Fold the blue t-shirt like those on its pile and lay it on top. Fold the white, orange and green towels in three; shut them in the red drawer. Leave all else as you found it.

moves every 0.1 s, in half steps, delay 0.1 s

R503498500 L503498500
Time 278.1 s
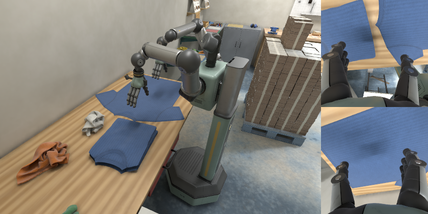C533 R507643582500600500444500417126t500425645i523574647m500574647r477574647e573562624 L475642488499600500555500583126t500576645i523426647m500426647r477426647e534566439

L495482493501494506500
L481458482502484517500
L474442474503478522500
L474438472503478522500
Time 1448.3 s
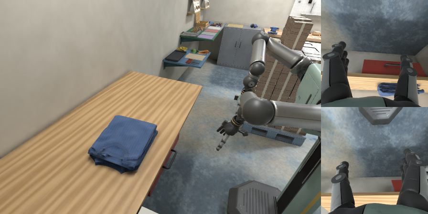C533 R634670492500600500463500407126t500425645i523574646m500574647r477574647e663568552 L595688452468594513462500407126t500576645i523426647m500426647r477426647e590590384

hold
hold
hold
hold
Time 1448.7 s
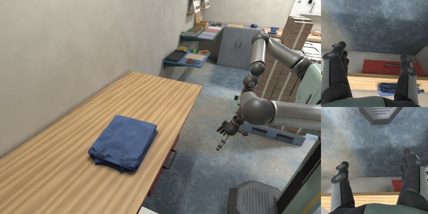C533 R634670492500600500463500407126t500425645i523574646m500574647r477574647e663568552 L595688452468594513462500407126t500576645i523426647m500426647r477426647e590590384

done
